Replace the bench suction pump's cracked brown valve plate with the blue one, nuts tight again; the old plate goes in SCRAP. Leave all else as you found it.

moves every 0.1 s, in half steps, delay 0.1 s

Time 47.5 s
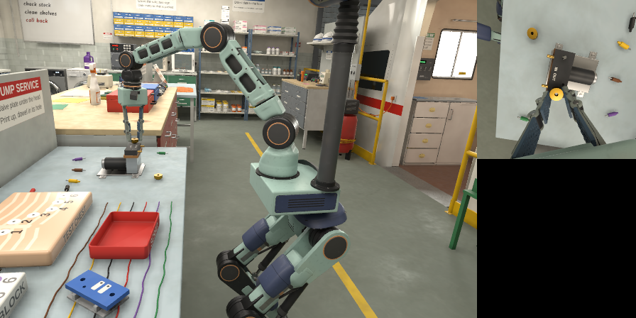C518 R403583560499600500425500434029e483491532

R502500498500386498500
R502500498500386498500
R502500498502386498500
R502500498502386498500
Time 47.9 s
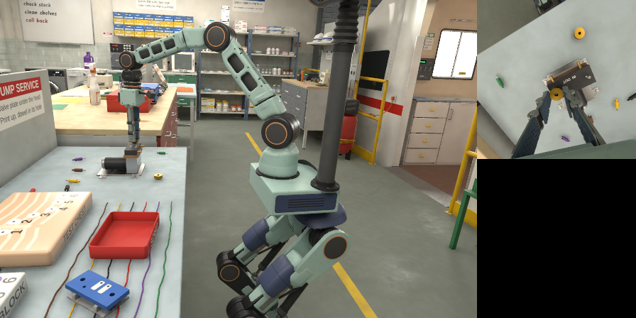C518 R402583560500600499503499400029e485491538

R502500500502384498500
R502500500502386498500
R502500500500388500500
R502500500500384500500
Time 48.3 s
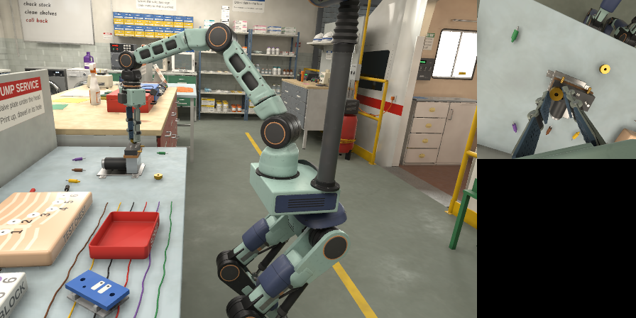C518 R403583560500600500578500438029e486492543

R502500500502386500500
R502500500502386500500
R502500500500386500500e507510532
R502500500500392500511
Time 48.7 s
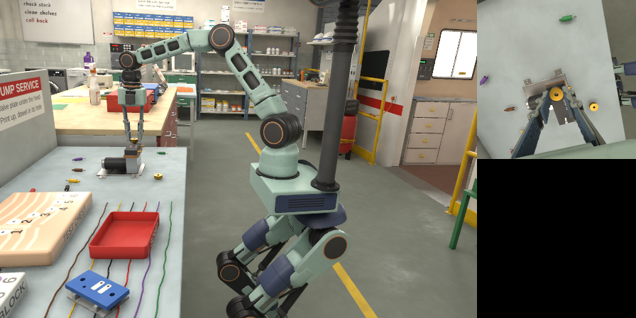C518 R403583560500600500598500520029e487493547

R500500500500434500500
R500500500500476500500
hold
R500500500500508500500
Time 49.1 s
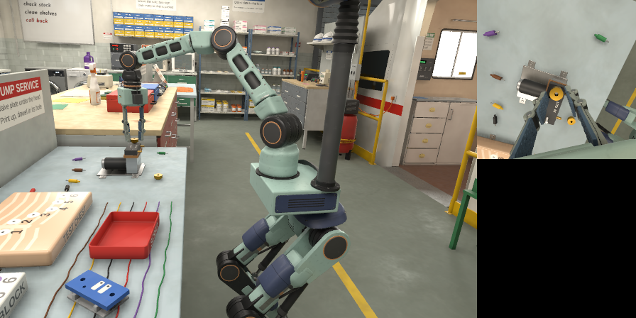C518 R403583560500600500576500565040e488494551

R500500500500548500500
R500500500500588500500
R498500498498606500500
R500500500498610500500
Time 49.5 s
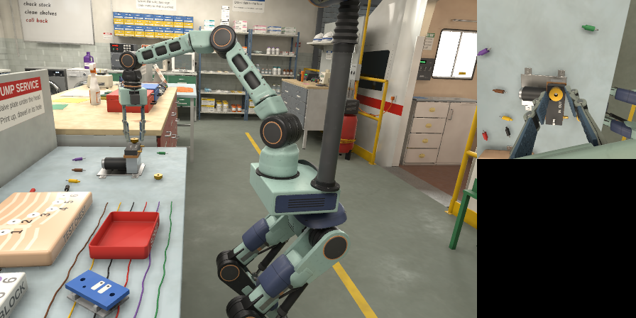C518 R403583560500600500589500545040e488493549

R500500500500610500500
R500500500500610500500
R498500500500608500500
R500500500498608502500
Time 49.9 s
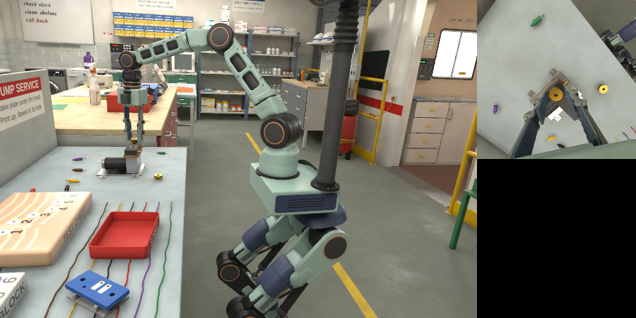C518 R403583560500600500589500455040e486492544

R500500500498610502500
R502500500500610500500
R500500500500608500500
R500498500498610500500
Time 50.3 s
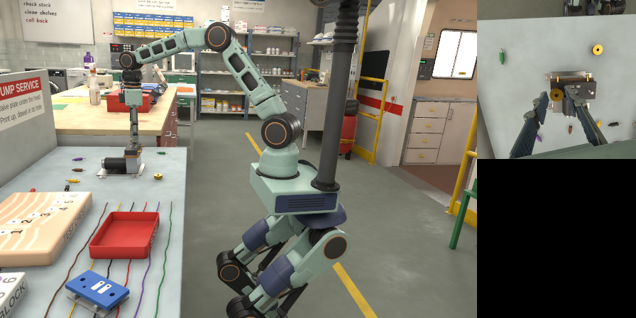C518 R403583560500600500526500403040e485491539

R500500500498612500500e494500487
R500500500500610500500
R500500500500610500500
R500500500500608502500
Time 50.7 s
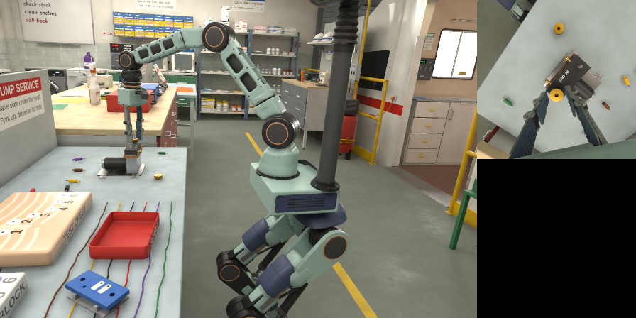C518 R403583560500600500455500411040e483491535

R500500500500608502500
R500500500498610502500
R500500500498612500500
R500500500500604500484
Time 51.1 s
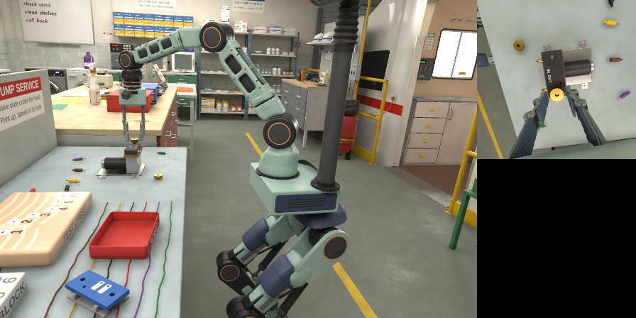C518 R403583560500600500401499483040e482491530

R500500500500562500500
R500500500500522500500
hold
hold
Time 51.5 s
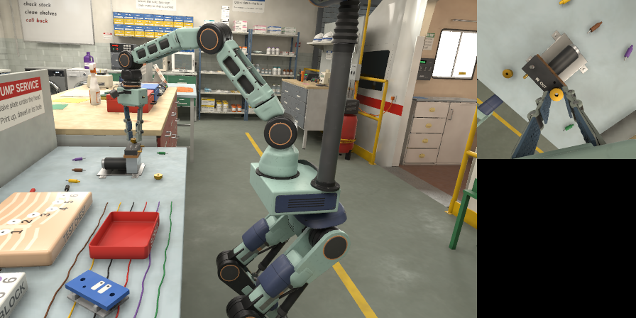C518 R403583560500600500406500533029e481491527

R502500500500498500500
R502500500500498500495
hold
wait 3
R500500500500454500500
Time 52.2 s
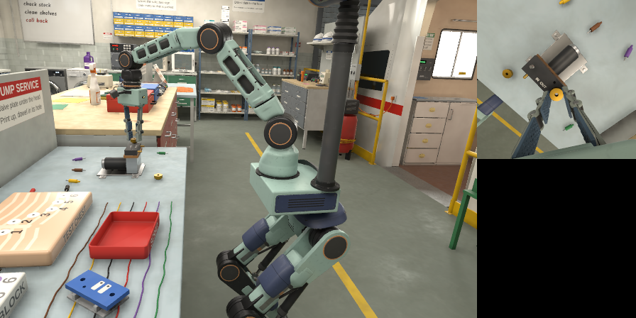C518 R403583560500600500405500533029e481491527

R500500500500408498500
R500500500500392498500
R500500500500390500500
R500500500500390500500
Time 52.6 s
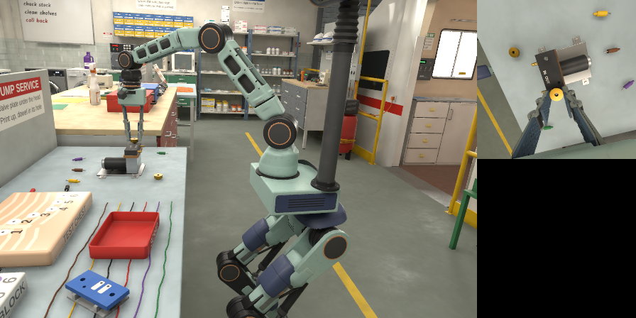C518 R403583560500600500402500478029e482491530

R500500500502392500500
R500500500502390500500
R500500500500390498500
R500500500500390498500e506504527
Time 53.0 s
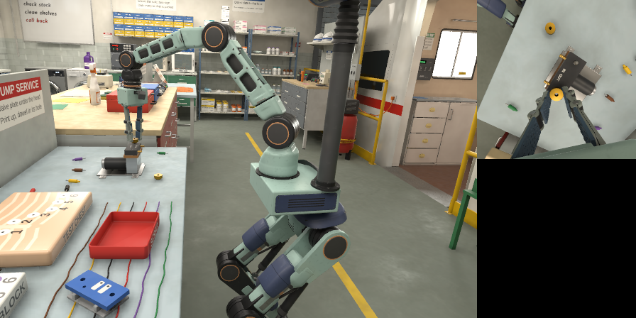C518 R403583560499600500451500413029e484491534

R500500500502390500500
R500500500502390500500
R500500500502392498500
R500500500502390498500
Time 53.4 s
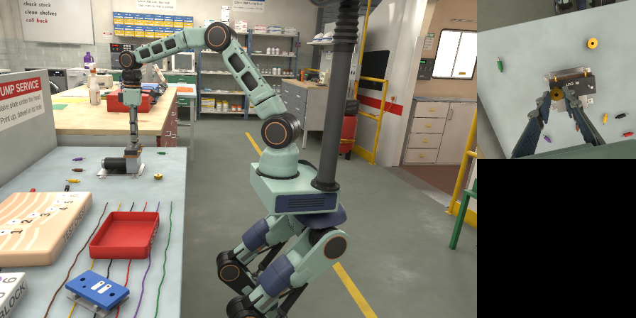C518 R403583560500600500522500402028e485491540

R500500500502388500500
R500500500500388500500
R500500500500390500500
R500500498500390500500
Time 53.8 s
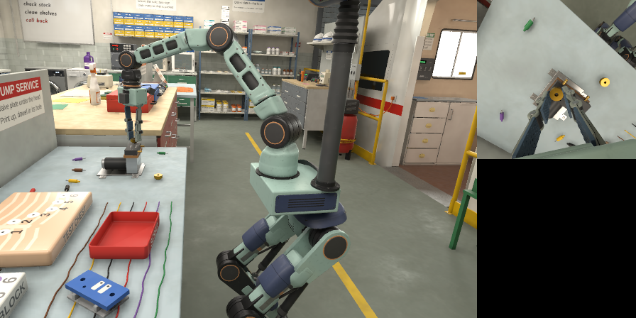C518 R403582560501600500592500460028e486492544

R500502498502390500500
R500502498502392500500e510508528
R500500500500396500500
R500498500498436500500
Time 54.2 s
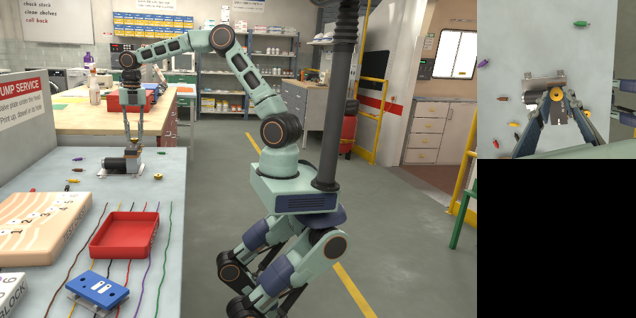C518 R403582560500600501595500532028e487493549

R500496500500478500500
hold
hold
hold
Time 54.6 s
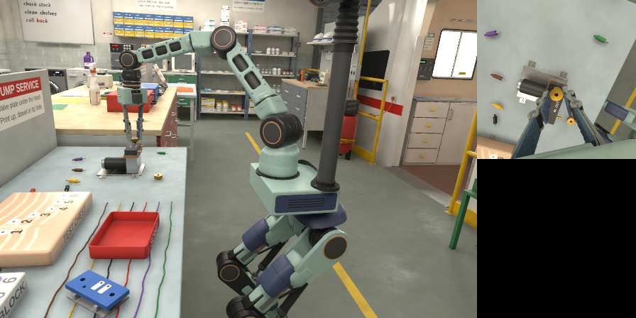C518 R403582560500600501575500566028e488494551

R500486500
R500472502
R500468514500502500500
R497476530500504500500
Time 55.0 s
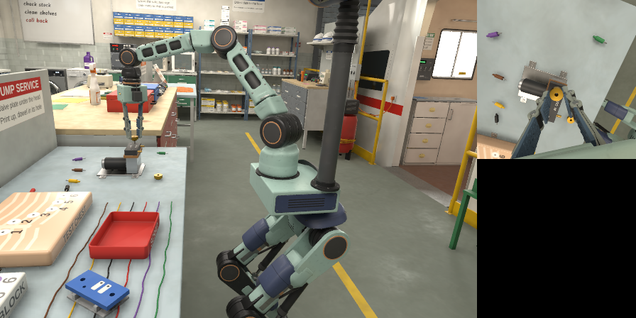C518 R403579560500600501575500566028e488494551

R493500556498512500500
R490526573500520500500
R489550581500524500500
R490562575500526500500
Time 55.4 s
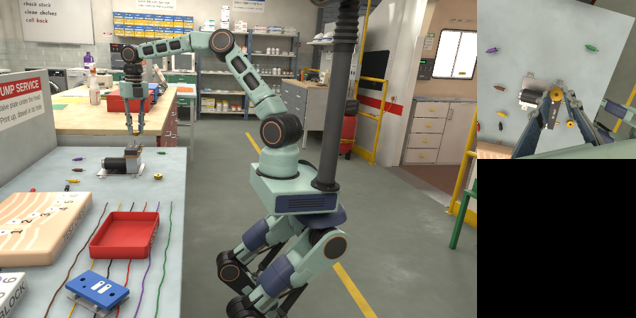C518 R401579571500600500581500559028e486498555

R492576564502526500500
R492584549502524500500
R495584532502518500500
R497578518502512502500
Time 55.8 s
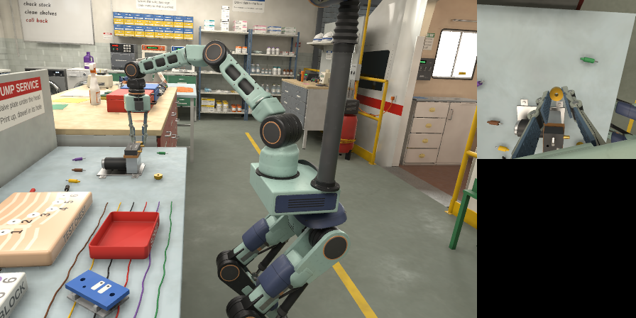C518 R399595585501600500591499542028e481507561

R499558506502506502500
R502536500500502500500
R500516498
hold
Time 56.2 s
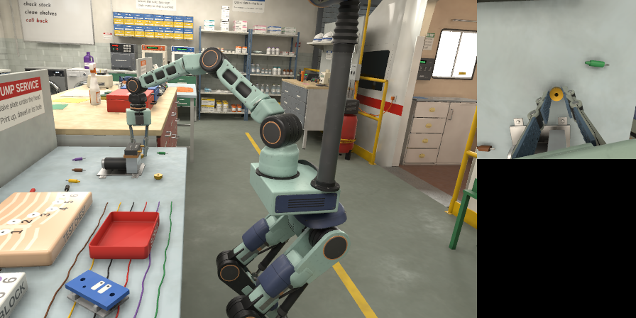C518 R399608588500600500593500537028e479512563

hold
R500500500
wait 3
R500500500500500500521
hold
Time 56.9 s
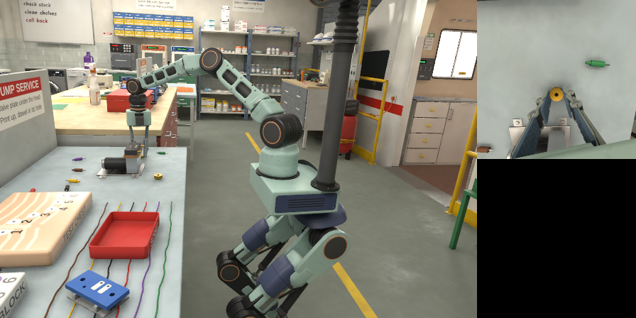C518 R399608588500600500593500537029e479512563

hold
hold
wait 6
R498500500
hold
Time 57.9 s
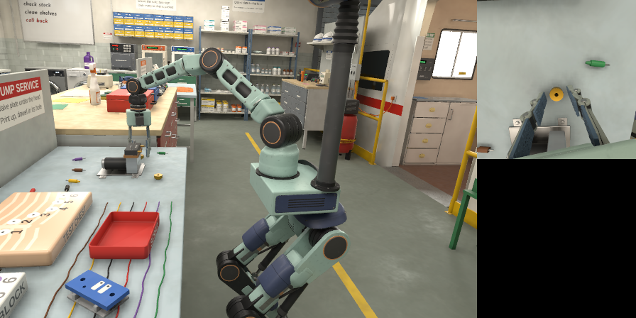C518 R399608588500600500593500537050e479512563

hold
hold
R500488500
R500470498500498502500
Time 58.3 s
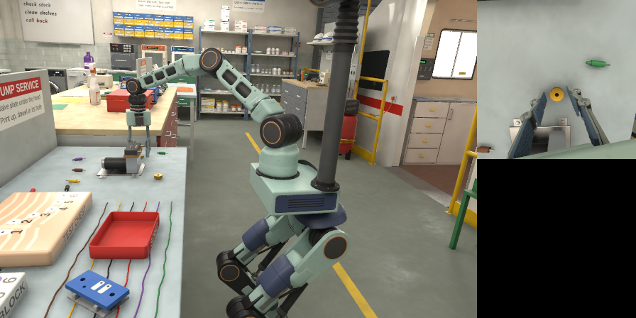C518 R399608588500600500593500537050e478512563

R501440492500482512500
R502416484501462522540
R504412472503444531540
R505422458506432537540
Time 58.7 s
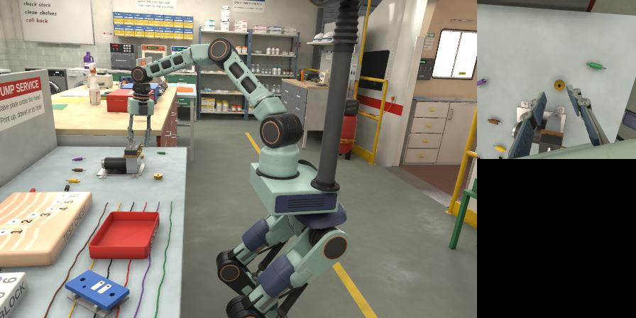C518 R399594585488599499583510554053e486504563

R509436445512430542540
R510446437515432543540e610452509
R511458429522434542540e609478529
R512466425527434545527e607498543
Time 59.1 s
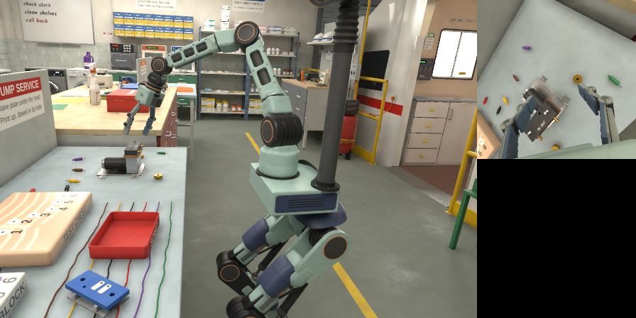C518 R401581572459591495539522590104e508489562

R511478417531438545500e594510545
R511492419532446541500e571514538
R509510431522462530500e536508518
R506524450511480518500e506498499
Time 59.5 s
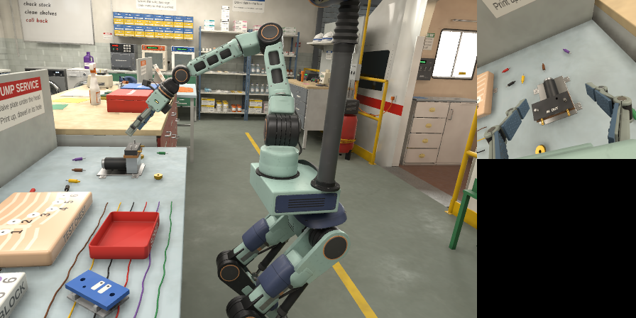C518 R404578555435576492492503600124e528489569

R502520474503492507500e497498495
Re498502502
hold
hold
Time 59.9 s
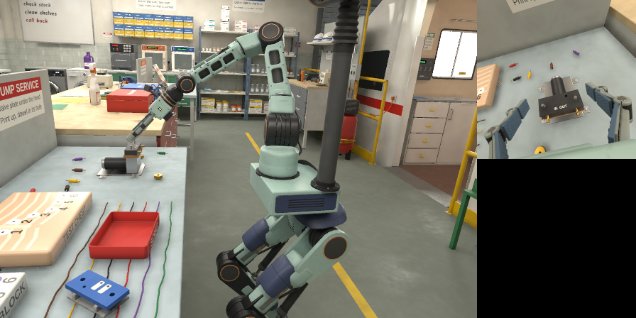C518 R404581550432573490486500599124e529488568

R500526500500500500500e488502502
R500548500e474500496
R500548498e471498491
R502536498e476496488
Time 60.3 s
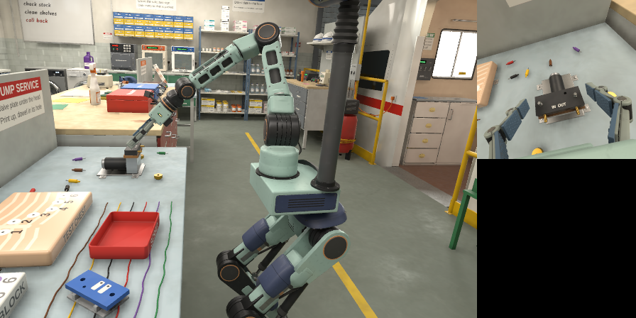C518 R404587550432573490486500599124e526489569

R502520500e485496492
R500506500e494500497
hold
R500500500500500500476
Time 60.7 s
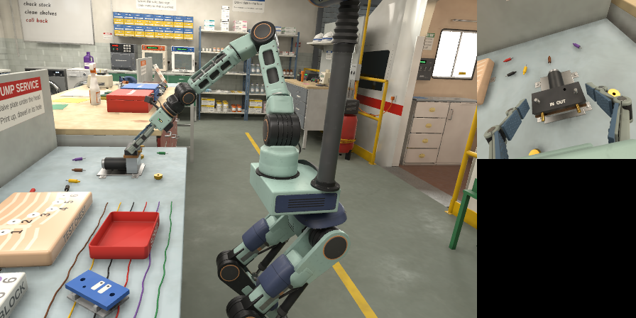C518 R405591550432572490486500599124e523488567

R500500500
hold
hold
hold
